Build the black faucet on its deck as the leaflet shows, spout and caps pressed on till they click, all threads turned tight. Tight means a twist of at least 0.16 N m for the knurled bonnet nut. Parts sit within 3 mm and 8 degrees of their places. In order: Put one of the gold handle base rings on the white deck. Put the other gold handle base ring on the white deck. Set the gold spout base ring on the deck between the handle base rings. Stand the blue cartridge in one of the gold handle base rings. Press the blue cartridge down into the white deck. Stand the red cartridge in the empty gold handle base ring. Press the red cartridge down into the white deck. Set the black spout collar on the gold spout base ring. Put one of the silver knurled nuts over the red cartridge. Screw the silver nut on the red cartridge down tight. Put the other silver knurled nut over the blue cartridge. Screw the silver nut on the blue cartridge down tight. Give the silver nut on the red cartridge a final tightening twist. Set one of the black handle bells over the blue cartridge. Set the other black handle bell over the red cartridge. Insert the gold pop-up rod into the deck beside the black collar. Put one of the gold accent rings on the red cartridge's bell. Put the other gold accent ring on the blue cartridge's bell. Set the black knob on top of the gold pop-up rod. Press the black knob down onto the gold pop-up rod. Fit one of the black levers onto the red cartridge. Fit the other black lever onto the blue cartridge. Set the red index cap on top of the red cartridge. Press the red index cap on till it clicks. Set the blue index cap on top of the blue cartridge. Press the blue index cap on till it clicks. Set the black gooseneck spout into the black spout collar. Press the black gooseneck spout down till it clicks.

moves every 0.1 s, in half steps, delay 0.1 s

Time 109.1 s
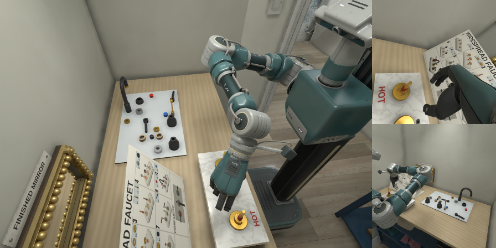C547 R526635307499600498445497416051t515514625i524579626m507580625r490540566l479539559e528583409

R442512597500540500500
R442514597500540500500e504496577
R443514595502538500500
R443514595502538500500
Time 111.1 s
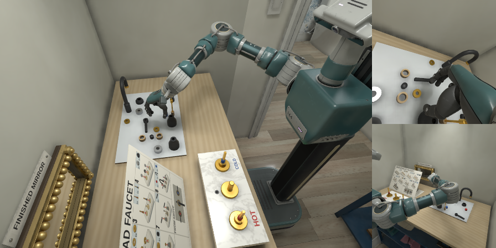C547 R464651408499600498408500538051t515514625i524579626m507580625r490540566l479539559e538592464

R443514593502540500500
R441514593502540500500
R441514593500538500500e487514485
R443516593500538500500
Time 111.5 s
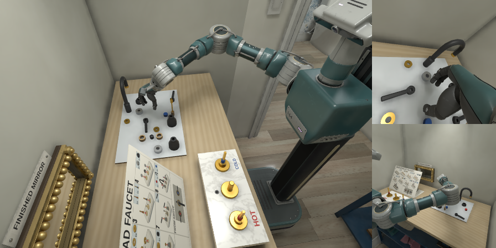C547 R452655427499600498422501563051t515514625i524579626m507580625r490540566l479539559e537595464

R443516593501538502500
R444520592501538502500
R444524588500538500500
R450528581500536500500
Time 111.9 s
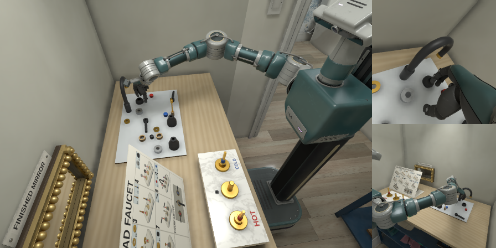C547 R440659447499600498441501581051t515514625i524579626m507580625r490540566l479539559e534599459

R463530559502528500500
R479528536501518502500
R492516515501510502500
hold
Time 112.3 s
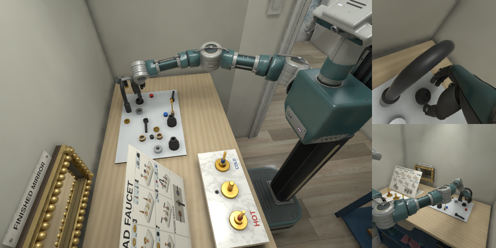C547 R433665459499600498457501590051t515514625i524579626m507580625r490540566l479539559e528607448

hold
hold
R503498497
R503500497
R504510493502500499500
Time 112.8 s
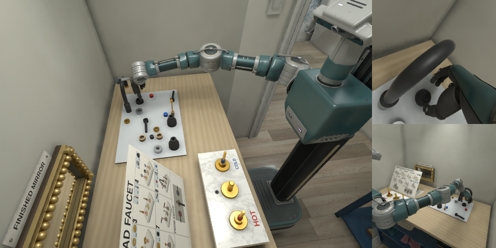C547 R432665459499600499458501591051t515514625i524579626m507580625r490540566l479539559e527607446

R507522489
R506530491502498499500
R505530497
R504524499
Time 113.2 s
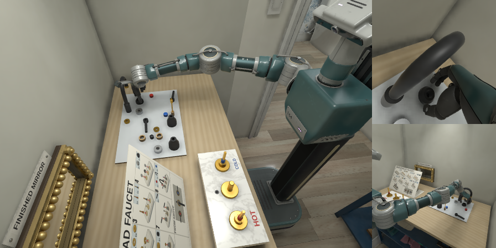C547 R433669458500600500457500590051t515514625i524579626m507580625r490540566l479539559e527610445

R504516499
R504508499
hold
hold
